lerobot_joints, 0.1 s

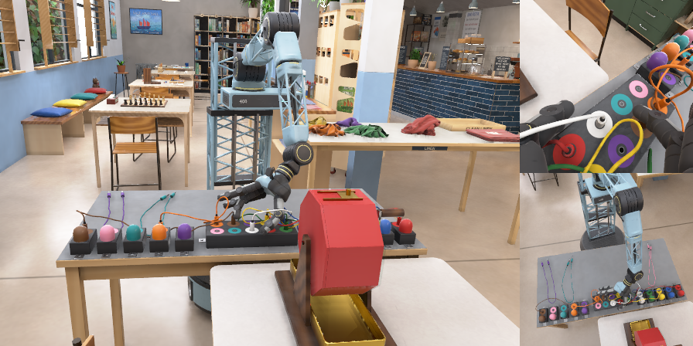R joints 3 66 2 90 81 -44 47, 862 -208 83, 37 -68 -63, -80 -58 16, 84, tips 0 -59 176, 30 121 161, 0 49 178, -30 124 157. Torso joints 640. Base. Camera 1984 -549 614, -91 29 -31, 30 95 4
{"j1.pos": 3.0, "j2.pos": 66.2, "j3.pos": 1.9, "j4.pos": 90.0, "j5.pos": 80.7, "j6.pos": -43.9, "j7.pos": 46.5, "grip.pos": 55, "thumb_x.pos": 0.0, "thumb_y.pos": -58.5, "thumb_z.pos": 175.9, "index_x.pos": 30.3, "index_y.pos": 120.6, "index_z.pos": 160.7, "middle_x.pos": 0.0, "middle_y.pos": 48.6, "middle_z.pos": 178.2, "ring_x.pos": -30.3, "ring_y.pos": 124.3, "ring_z.pos": 157.1, "t1.pos": 640.5, "forward.pos": 0.0, "left.pos": 0.0, "turn_left.pos": 0.0}

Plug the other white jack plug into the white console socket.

{"j1.pos": 2.9, "j2.pos": 65.5, "j3.pos": 2.0, "j4.pos": 90.4, "j5.pos": 81.0, "j6.pos": -44.1, "j7.pos": 46.1, "grip.pos": 51, "thumb_x.pos": 0.0, "thumb_y.pos": -52.7, "thumb_z.pos": 172.9, "index_x.pos": 30.3, "index_y.pos": 125.2, "index_z.pos": 156.6, "middle_x.pos": 0.0, "middle_y.pos": 48.5, "middle_z.pos": 178.1, "ring_x.pos": -30.3, "ring_y.pos": 125.2, "ring_z.pos": 157.2, "t1.pos": 640.6, "forward.pos": 0.2, "left.pos": 0.0, "turn_left.pos": 0.0}
